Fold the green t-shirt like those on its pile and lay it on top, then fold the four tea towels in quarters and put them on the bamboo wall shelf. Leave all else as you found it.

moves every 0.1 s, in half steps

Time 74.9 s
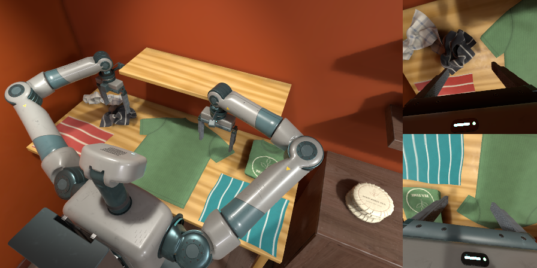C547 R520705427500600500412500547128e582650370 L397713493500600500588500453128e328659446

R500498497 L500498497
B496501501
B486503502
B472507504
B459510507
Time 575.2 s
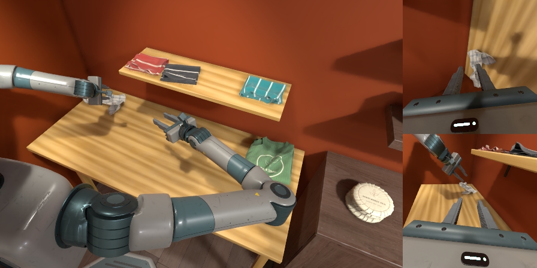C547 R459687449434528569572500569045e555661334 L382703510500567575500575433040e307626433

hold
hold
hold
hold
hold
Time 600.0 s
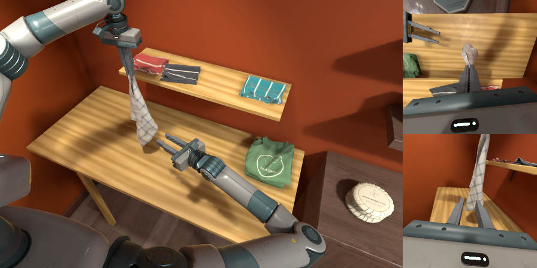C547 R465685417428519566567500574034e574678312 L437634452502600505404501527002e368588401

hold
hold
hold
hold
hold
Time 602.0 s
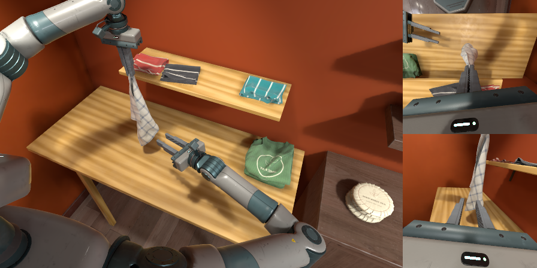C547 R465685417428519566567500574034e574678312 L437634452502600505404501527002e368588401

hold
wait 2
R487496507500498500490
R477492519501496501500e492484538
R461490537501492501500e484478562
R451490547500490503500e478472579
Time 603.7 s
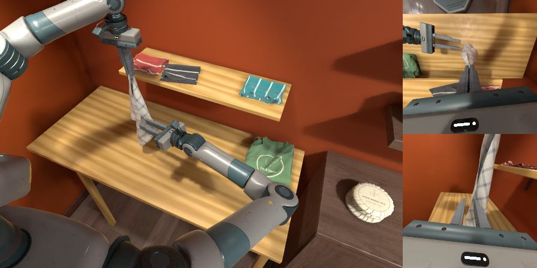C547 R444683436420517558559501581024e561672340 L437634452502600505404501528002e368588401

hold
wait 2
R483500505
R471502513
R463502519
R466502519
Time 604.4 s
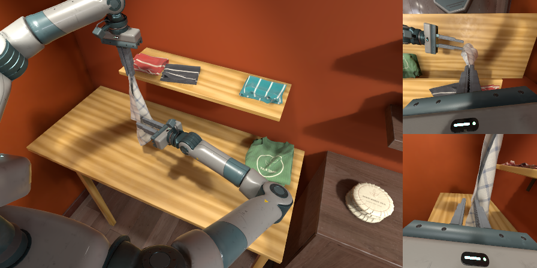C547 R441683438420517558558501581024e558674342 L437634452502600505404501527002e368588401

R471504516
R476502512
R483502508
R486500505
hold
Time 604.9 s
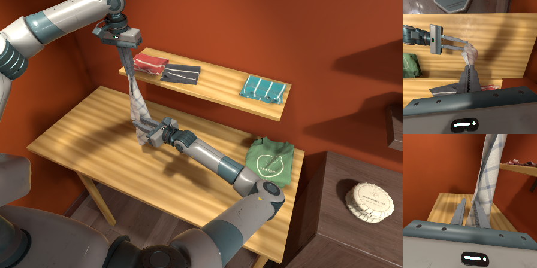C547 R436684441420517558559501581024e554676345 L437634452502600505404501527002e368588401

hold
hold
hold
hold
hold
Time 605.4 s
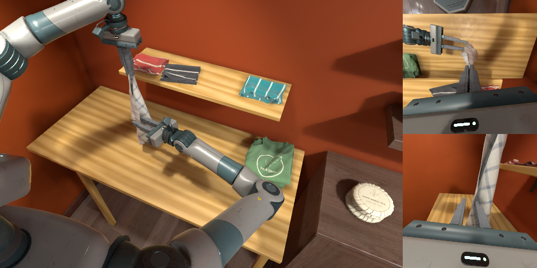C547 R436684441420517558559501581024e553677346 L437634452502600505404501527002e368588401

hold
hold
hold
hold
hold
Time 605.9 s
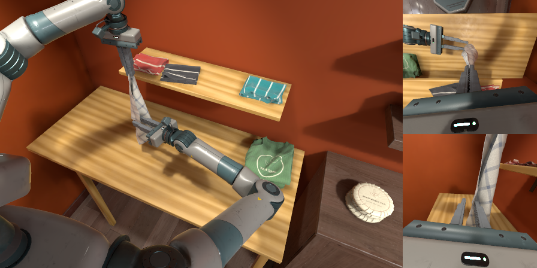C547 R436684441420517558559501581024e553677346 L437634452502600505404501527002e368588401

hold
hold
hold
hold
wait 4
R499498499500500500476e503482509
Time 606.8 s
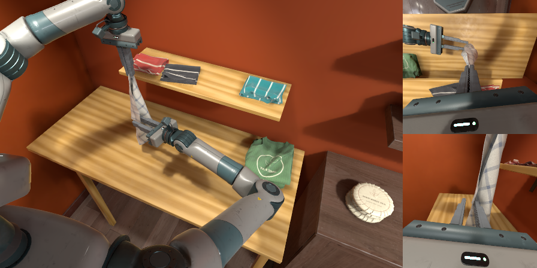C547 R436684441420517558559501581024e553677346 L437634452502600505404501527002e368588401

R500498503e504478510
R501496504e504478510
R503498503e503482509
R501498501e501486507
Re500490506
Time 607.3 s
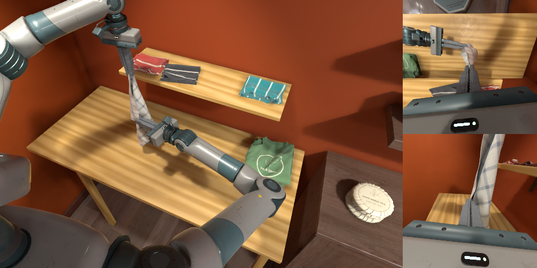C547 R436684442420517558559501581002e554674347 L437634452502600505404501527002e368588401

hold
hold
hold
hold
hold
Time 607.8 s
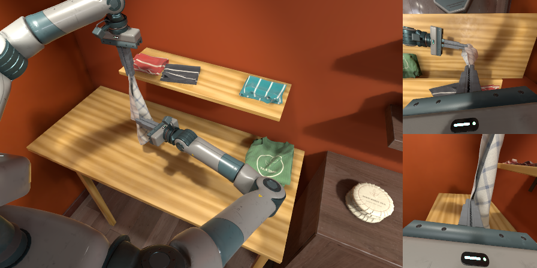C547 R437684442420517558559501581002e554674347 L437634452502600505404501527002e368588401

R502496490499500496500 L497498497497494500500
R508494485496498493500 L497498497497486500500
R518490478492498488500 L499500496494474500500
R525486471489498486500 L497502494493466501500
R529484467488498481500 L497504494492460500500e520502501
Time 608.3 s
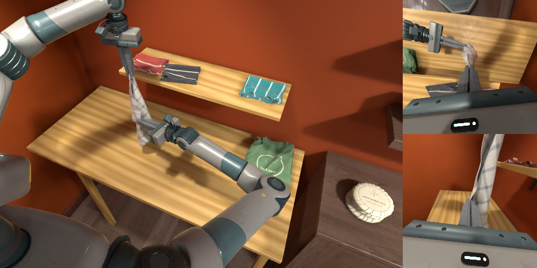C547 R439683440421524556558500581002e557670346 L437635452502600502401501515002e369588402

R532486467488498481500 L495504494492458500500
R533484468488498481500 L495504491492458500500
R535484470488498481500 L493506490492458500500
R536482471486498480500 L493508490492458500500
R539482471486496480500 L493508490492458500500
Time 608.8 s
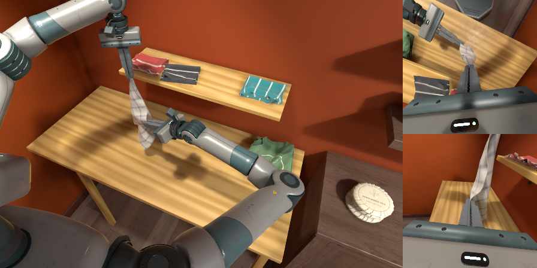C547 R447681434424538553557500582002e564659344 L437636451502600497401502487002e370589402

R540480473486494480500 L493508490492458500500
R542480474485494478500 L492508488490458498500e498508504
R543480473484490477500 L493510487490458498500e497504503
R545480474485488476500 L495510486492458497500
R550478475484486474500 L496512482492458497500
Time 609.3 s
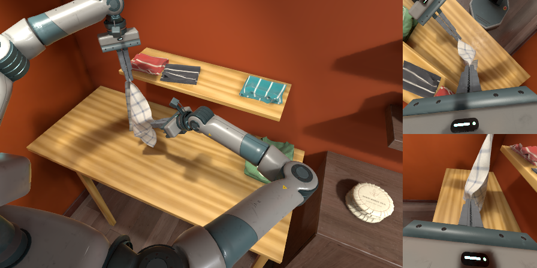C547 R456677429429555545554500584002e568646342 L436638449505599491410500456002e368589402

R554474476484482474500 L499514476492458494500
R559472478484480471500 L504516469492458494500
R563470479484478471500 L507518463492458494500
R566470482484476468500 L511518459493458493500
R567468484485474470500 L514520457492458491500e460506499
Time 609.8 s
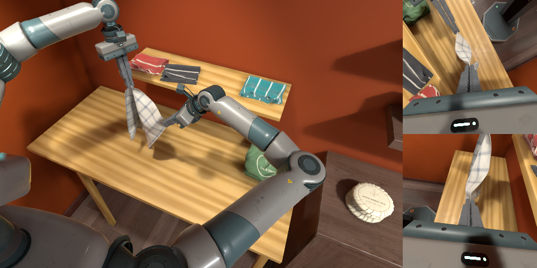C547 R471671424438574527540500592002e568635343 L437642443512598488430500428002e360591403

R564470486487472468500 L516520452493458490500
R564472489488472467500 L517520451493458490500
R560474490491470467500e471450533 L518518450495460491500
R557476493494470467500e471450530 L520518451495460491500
R553478494497470467500 L523516451495460491500
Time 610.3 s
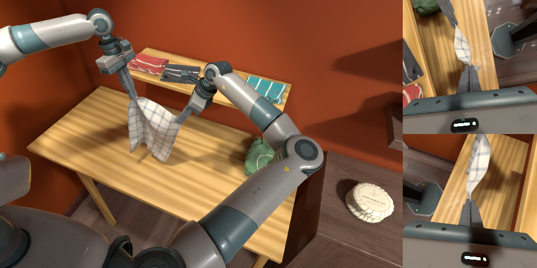C547 R484665422453588509520501598002e564624348 L441647433522597489456500410002e351591402

R548480496501468469500 L524516450496460490500
R544482497504468469500 L526514448496462490500e478492494
R541484500506468472500 L526514446497462491500
R540484501509468472500 L531514443497464491500
R541486503511468473500 L536516439497464491500
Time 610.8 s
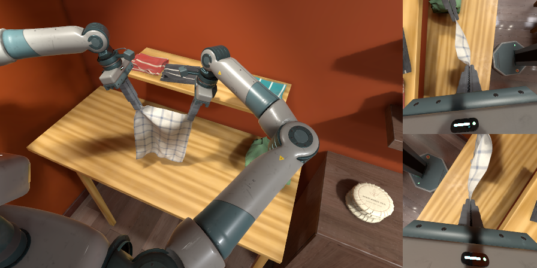C547 R493662422470595502498497600002e560617352 L447650424530595495481500402002e346588400

R540484504513466474500 L537516437499464490500
R537486507513466476500 L541514436499464490500e512472489
R534486507515464478500 L543512435500464492500
R532488505516464479500 L546512435500464492500
R531490504515464481500 L549512435499464493500
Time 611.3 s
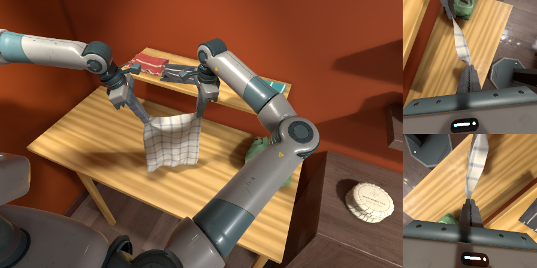C547 R502659424487599507469489594002e559613351 L457654410537593505511501401002e348581397

R528492504516464482500 L551512438500464492500
R524494505513462485500 L554512441502464493500
R523494503510462485500 L555512445502464493500e574450474
R520496503507460487500 L560510447502464493500
R518498502505460487500 L560510447503464494500
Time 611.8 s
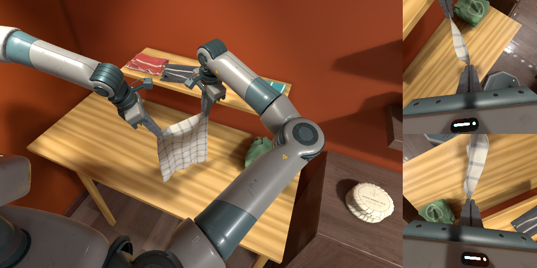C547 R508658425496599514442486580002e561612350 L469657397539591516537500407002e362570392

R516500502502458490500 L562508447503464494500
R514500503499458490500 L565508447503464494500
R511502500497458491500 L565508450503462494500e612462452
R508504500496460490500 L565506452503464494500e612468449
R504506499497464491500 L555504462502468496500e595476455
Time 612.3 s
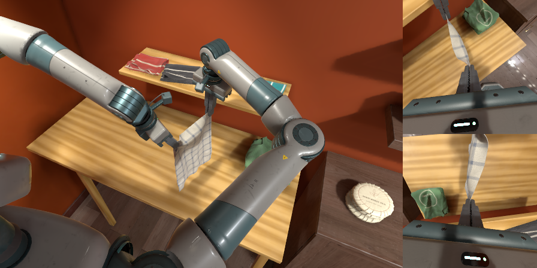C547 R512659426498599513420491559002e561613350 L484660387536589528561501421002e385561382

R500504500497472494500 L540502470502476496500e570488467
R497502500499484496500 L520500484
L507498493501494499500
hold
hold
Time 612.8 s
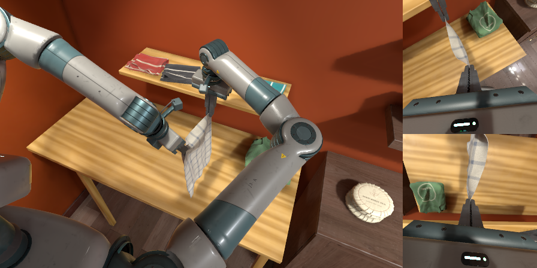C547 R512660426500599512413494548002e560613351 L489660383534588533569500428002e394558377

hold
hold
hold
hold
hold
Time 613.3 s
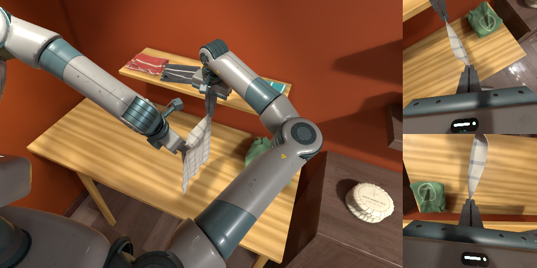C547 R512660426500599512413494548002e560613351 L490660383534588533569501428002e394558377

hold
hold
hold
hold
hold
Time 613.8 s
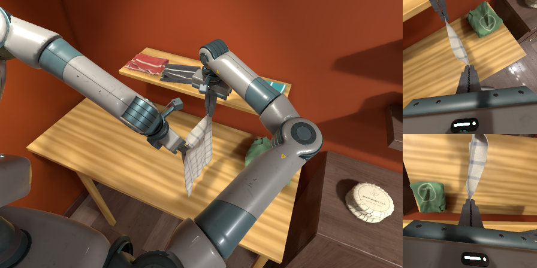C547 R512660426500599512413494548002e560613351 L490660383534588533569501428002e394558377

hold
hold
hold
hold
hold
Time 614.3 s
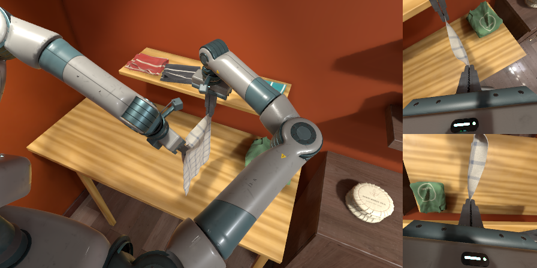C547 R512660426500599512413494548002e560613351 L490660383534588533569501428002e394558377

hold
hold
hold
hold
hold
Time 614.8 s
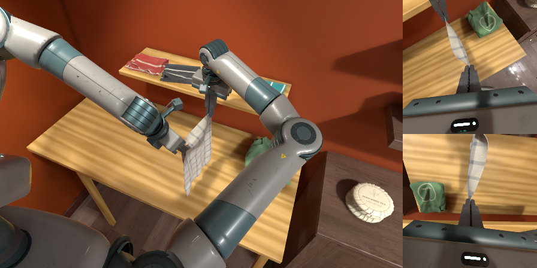C547 R512660426500599512413494548002e560613351 L490660383534588533569501428002e394558377

hold
hold
hold
hold
hold
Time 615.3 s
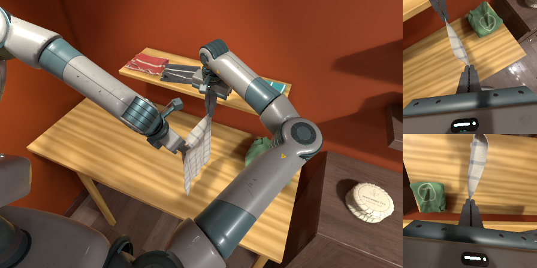C547 R512660426500599512413494548002e560613351 L490660383534588533569501428002e394558377

hold
R492498500500498497500 L492500500500494497500
R483502505500498494500 L484502504497486494500
R467510515499496490500 L469508510496476490500
R448518524499496484500 L453516520495470489500
R435526531498496483500 L440526527495466486500
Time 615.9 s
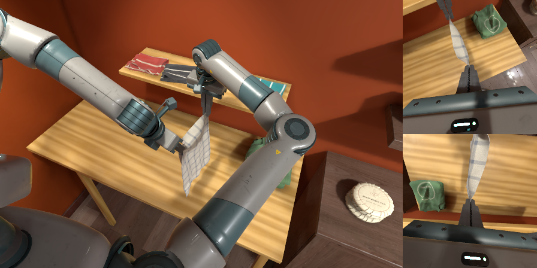C547 R508662428504599511412499547002e555612355 L486661385534587535577496436002e392558377

R427530533498496483500e428496560 L434532529495468486500e467506517
R428536532498496486500 L431538529495472489500
R430540531499496487500 L434542526496476490500
R434546529499498490500 L434546526497478491500
R434550529497498491500 L434550526499480493500
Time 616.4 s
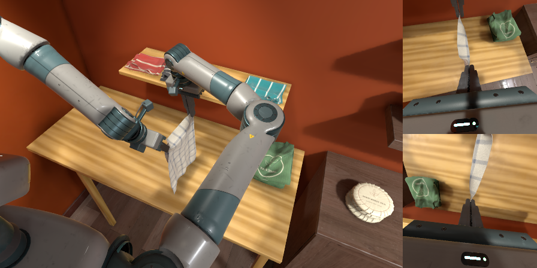C547 R495669435514599509411508545002e541613367 L473669391534586539587487452002e384560382

R434550529497498491500 L434550526499482493500e459542541
R433550528497498491500 L436552528499484493500e458546543
R433552528499498493500 L437552527499484493500e456550544
R434552526499498493500 L437554527499484493500e455554545
R436552528499498493500 L437554524499486493500e452558545
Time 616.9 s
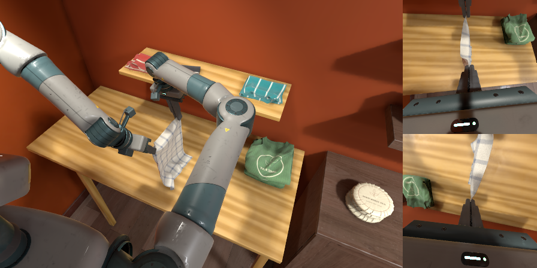C547 R479682442520598507411515543002e525618376 L458682398534584542592481465002e375570391

R437554527499498493500 L437554524499486493500e448562544
R437556527500498494500 L438556525500486494500
R438556525500498494500 L440556524499488496500e438582545
R440558524 L441558525500488497500e429596548
R440558524502498496500 L443558524500490497500e424598542
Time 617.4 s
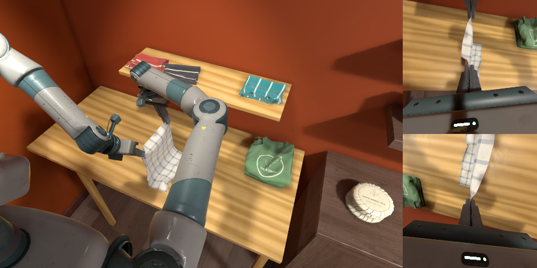C547 R466694448525597506412520542002e508625382 L445694404533583545594477474002e362585400

R438560525502498496500 L443560524502490496500e420608537
R440560524 L443560524502490496500e417604529
R443560524502500496500 L444562522502490496500e419602522
R444558522502500496500 L446560521500492497500e418602512
R453550517 L456552517500492497500
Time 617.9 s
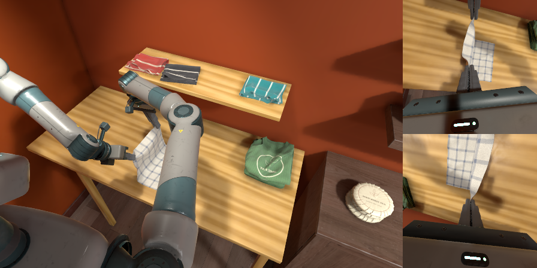C547 R454706453527596506412522542002e490633385 L434706409532582547594474480002e345607406

R466538513500498497500 L466540513
R481522507 L480522508
L493508501
R500500497
hold
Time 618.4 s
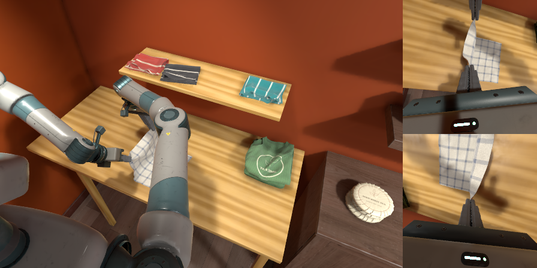C547 R448713456529596506412524541002e482637386 L428713411532582548595473482002e339615406

hold
hold
hold
hold
R504498496 L506498497
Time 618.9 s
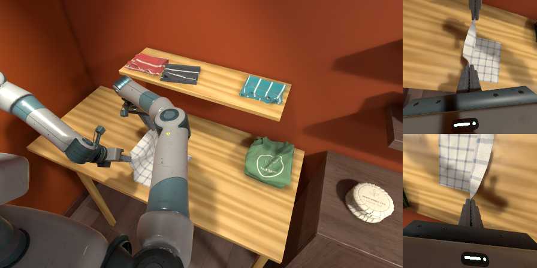C547 R448713456529596506412524541002e482637386 L428713411532582548595473482002e339615406

R507498496
hold
hold
hold
R500496497
hold
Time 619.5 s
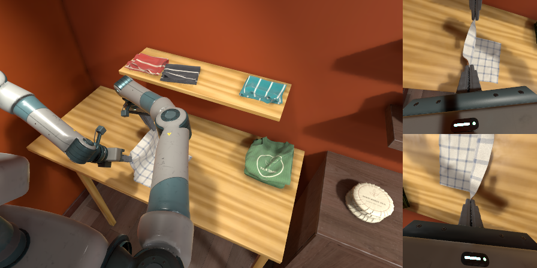C547 R449713456529596506412524541002e482637386 L428713411532582548595473482002e339615406

R502498496501500501500 L501498499501502501500
R504500496503502506500 L501500499503508506500e500506500
R509500495504502510500 L503502497505514511500e500510503
R510502493507502516500 L506506497508522517500
R513506490508502520500 L507508496509528521500
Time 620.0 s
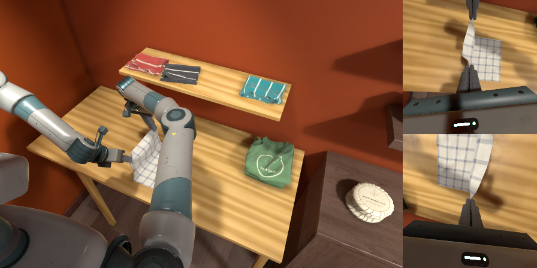C547 R449713456524597508411519542002e488637385 L429713411531582547594479475002e340616406

R516508491508502523500 L509510495511532523500e527492505
R519508491508502523500 L510510493509532524500e524506505
R519510491508500523500 L510512493509532524500e527510505
R519512488508500523500 L511512495511530526500e538494508
R520512489508500523500 L513512493511532526500e542494507
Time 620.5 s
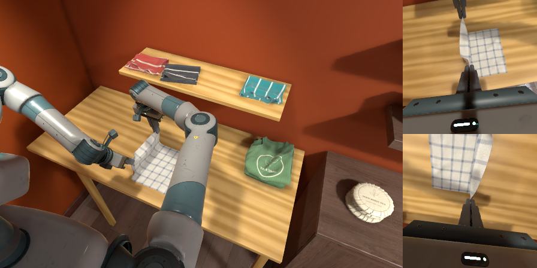C547 R452715455510599513410503544002e505639383 L430716411528584546589496454002e346615408

R522510488508502523500 L516512493511532526500e539502507
R524510488509502521500 L517512492509532524500e538508505
R524512488509500521500 L519514491508530526500e549500506
R526514487509500521500 L522514488508530526500e555496506
R527514485509500521500 L526516487508530526500e558504506
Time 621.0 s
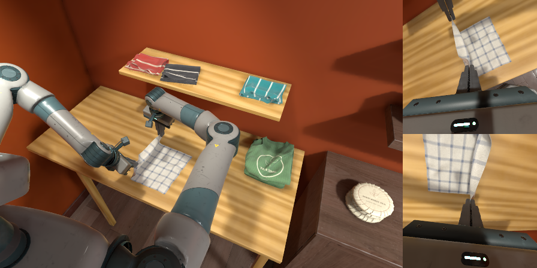C547 R458719452493598520411484544002e522644378 L434720409522586546573517434002e356615409

R529516484509500521500 L529516484508532526500e559508505
R530516482509498521500 L532516484506532527500e568502502
R532518484509498521500 L532518481506532527500e578494498
R533518483509498521500 L532518481505530526500
R532518484511500523500 L530518482505530526500
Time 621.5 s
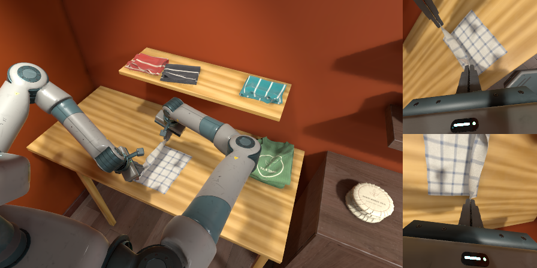C547 R464723449477594527415468541002e537651369 L441724406516587546550533420002e371615409

R532518484511500523500 L530518482503530527500
R532518484509500521500 L530518485503532527500
R532520484509500521500 L532520484503532527500e564512492
R533522483509500521500 L532522484503532527500e557526493
R534524481509500521500 L533524483501530527500
